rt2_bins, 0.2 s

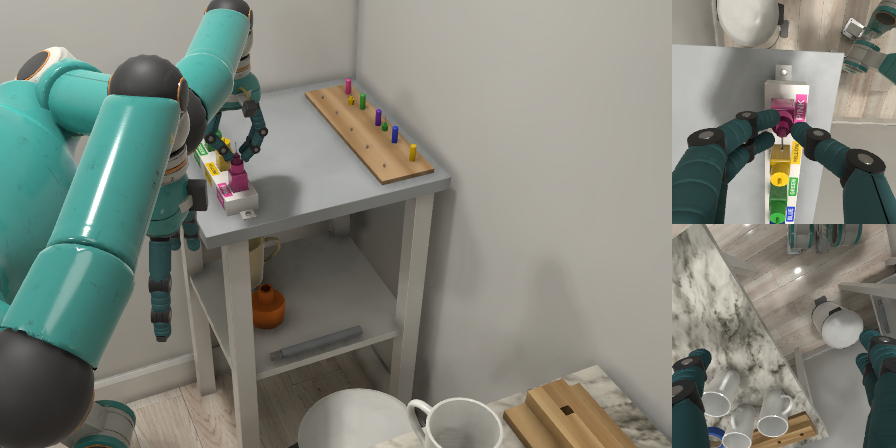R 331 -184 241, 0 0 -100, 0 100 0, 126, tips 0 -75 146, 12 74 147, -12 74 147. L 345 297 109, 0 -1 -100, -91 -41 1, 11, tips 0 15 145, 12 -12 146, -12 -16 147. Base. Camera 504 -875 847, 1 80 -60, 100 0 2

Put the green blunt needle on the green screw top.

0 128 128 128 128 128 128 0 128 128 128 128 128 128 128 128 128 128 128 128 128 128 128 213 128 127 128 128 128 128 128 130 128 128 128 128
